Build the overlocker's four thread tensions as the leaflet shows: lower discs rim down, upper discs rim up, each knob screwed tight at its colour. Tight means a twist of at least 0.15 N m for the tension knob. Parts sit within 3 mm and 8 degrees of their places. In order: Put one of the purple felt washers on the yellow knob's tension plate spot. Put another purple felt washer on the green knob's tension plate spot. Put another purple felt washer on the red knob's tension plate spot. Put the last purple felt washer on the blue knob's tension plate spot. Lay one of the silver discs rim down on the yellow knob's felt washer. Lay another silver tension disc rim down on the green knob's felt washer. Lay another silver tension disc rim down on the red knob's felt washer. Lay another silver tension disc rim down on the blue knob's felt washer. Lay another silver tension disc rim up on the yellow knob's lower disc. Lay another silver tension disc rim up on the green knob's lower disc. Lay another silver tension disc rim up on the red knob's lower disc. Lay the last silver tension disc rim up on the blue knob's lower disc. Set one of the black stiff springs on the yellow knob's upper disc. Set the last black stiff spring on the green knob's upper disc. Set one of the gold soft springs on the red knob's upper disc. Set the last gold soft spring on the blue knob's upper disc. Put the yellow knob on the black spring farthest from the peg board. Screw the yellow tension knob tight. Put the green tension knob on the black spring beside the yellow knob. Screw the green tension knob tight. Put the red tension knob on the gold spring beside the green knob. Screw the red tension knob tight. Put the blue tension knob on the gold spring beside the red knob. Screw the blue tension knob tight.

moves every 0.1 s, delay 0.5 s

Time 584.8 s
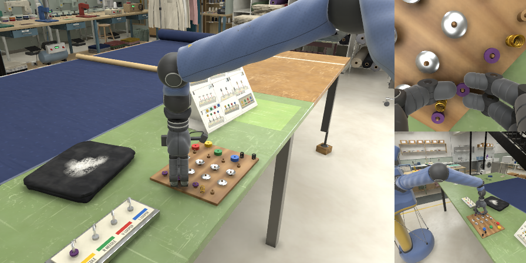C526 R485637461500600500505500400008t500484659i515514661m485514661e579507422

hold
hold
hold
R501494499
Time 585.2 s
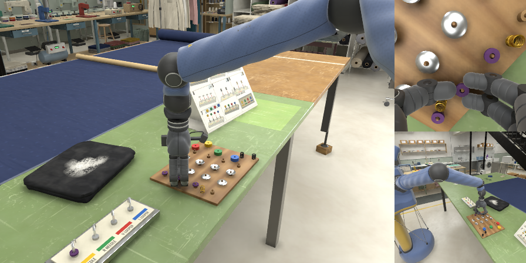C526 R485637461500600500505500400007t500484658i515513659m485513660e579507422

R500487498500499500500
R499477496500495500500
R497469493500491500500
R488467482500488500500
R479470469500487500500
R472481460500486499500e478487493
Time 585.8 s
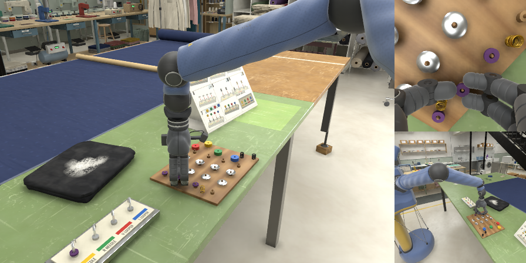C526 R485636461500600500505500400007t500484658i515513660m485513660e580507422

R471492458500486499500
R469498456500485500500
R469498455499484500500
R469498455499484500500
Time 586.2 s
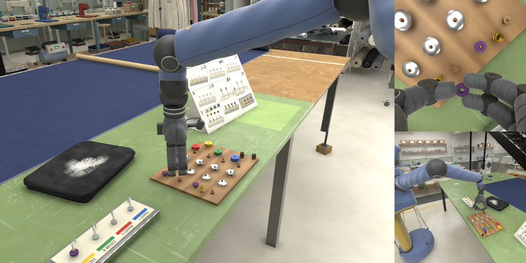C526 R481624455499600500519500402007t500484658i515513660m485513660e580500420

R469498455499484500500
R470498455499485501500e470496491
R470498456500485501500e470498491
R469499456500485501500
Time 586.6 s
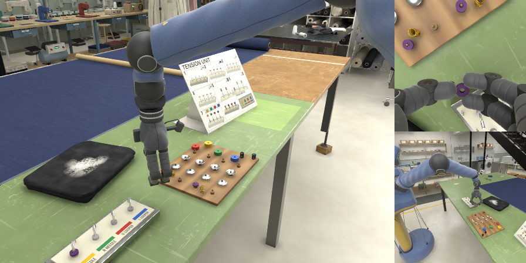C526 R468621437500600501540501408007t500484658i515513660m485513660e571494416

R470499457499485501500
R474500461499486500500
R478501467499487500500
R484503475500488501500
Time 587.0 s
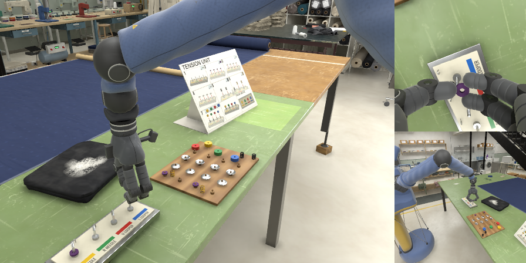C526 R455621418501600500560500420007t500484658i515513660m485513660e557489411

R490504485500490501500
R496502492499493501500
hold
hold
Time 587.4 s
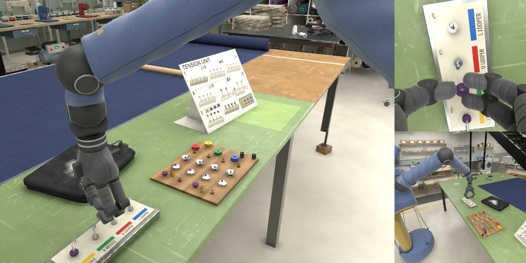C526 R443622401501600500576500435007t500484658i515513660m485513660e543486405

hold
hold
R501499498
R501501499
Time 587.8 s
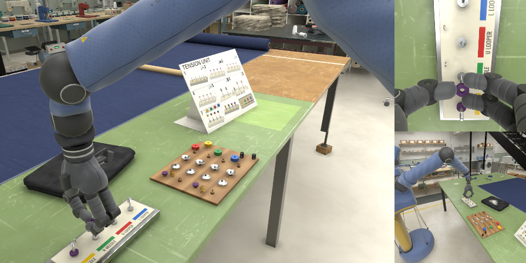C526 R439624396500600500583500445007t500484658i515513660m485513660e537485402

R501503499
R501503499
R501503499
R501503499
R501503499
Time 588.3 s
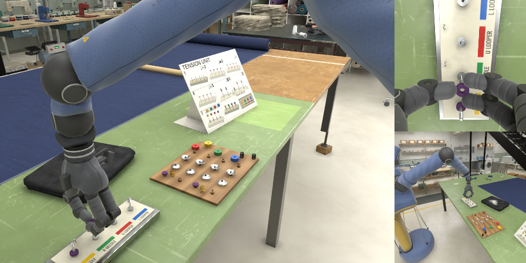C526 R439624395500600500583500445007t500484658i515513660m485513660e537485402

R501503499e496508503
R500503498e496508503
R500504498e496507502
R500504499e496507501
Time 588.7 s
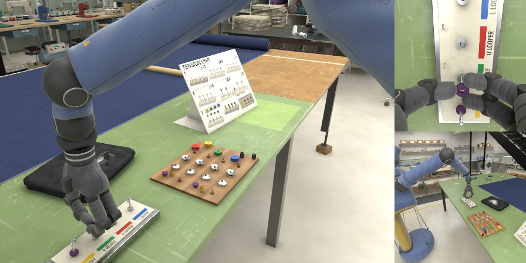C526 R439626396500600500583500445007t500484658i515513660m485513660e537486402

R501504499e496507501
R501504499e496506501
R501504498e495506501
R501504499e495506501
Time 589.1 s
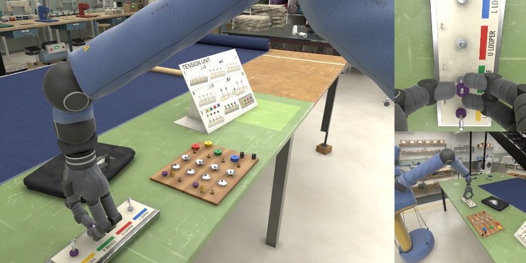C526 R439628396500600500583500445007t500484658i515513660m485513660e536487403

R501504499e495507501
R500504499e496507502
R500503498e496506501
R501501498e497505501
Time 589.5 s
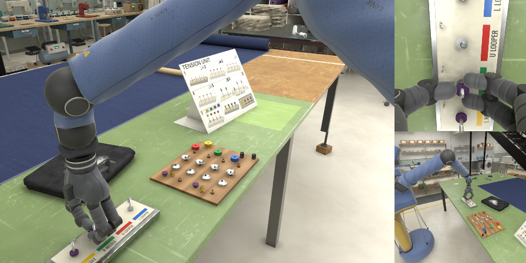C526 R439631396500600500583500445007t500484658i515513660m485513660e536489403

R501500498e497505501
Re497504501
hold
hold
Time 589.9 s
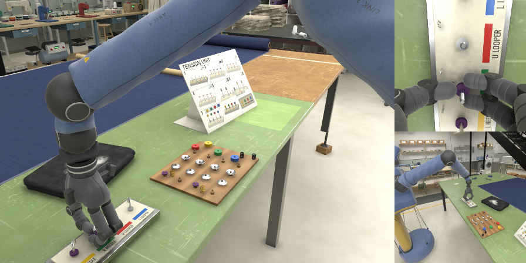C526 R439633396500600500583500445007t500484658i515513660m485513660e535490404

Ri500499500
Rt500501500m500499500
Rt500499500i500501500m500501500
Rt500498500i500502500m500502500
Rt500496500i500504500m500504500
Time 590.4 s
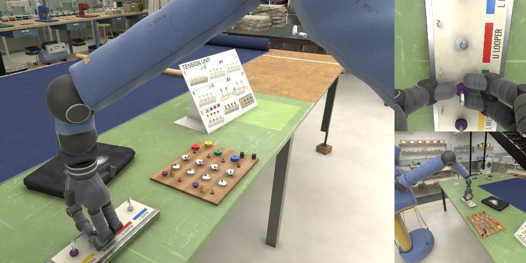C526 R439634395500600500583500445007t500484658i515513660m485513660e535490404

Rt500495500i500505500m500505500
Ri500506500m500505500
Rt500498500m500504500
hold
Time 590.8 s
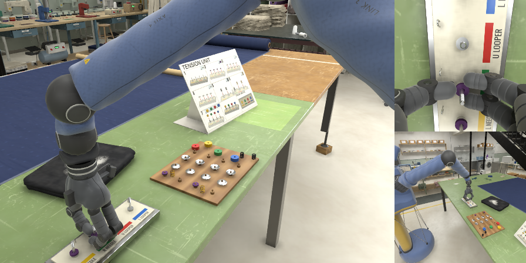C526 R439634395500600500583500445008t500483658i515513660m485514660e535491404

hold
R501497499
R501493499
R501486499501502500500
